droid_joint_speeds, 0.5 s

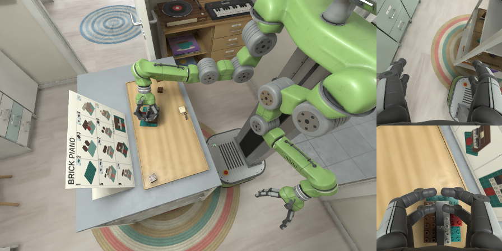R joints 8 9 72 25 72 -121 60, 606 -148 75, 18 48 -86, 94 -34 1, 6, tips 18 -11 131, 18 11 131, -18 13 131, -18 -13 131. L joints 100 -66 66 105 74 -121 54, 168 421 -10, 52 16 -84, 27 -96 -2, 126, tips 18 74 147, 18 -74 147, -18 -74 147, -18 74 147. Torso joints 635. Base. Camera 542 343 835, -15 -46 -88, -96 30 1

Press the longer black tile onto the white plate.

[0.00, 0.00, -0.01, 0.00, 0.00, 0.01, -0.01, 0.95, 0.000, 0.000, 0.000, 0.000, 0.000, 0.000, 0.000, -0.002, -0.002, 0.000, 0.002, -0.002, 0.00, 0.00, 0.00, 0.00, 0.00, 0.00, 0.00, 0.00, 0.000, 0.000, 0.000, 0.000, 0.000, 0.000, 0.000, 0.000, 0.000, 0.000, 0.000, 0.000, 0.000, 0.000, 0.000, 0.000]
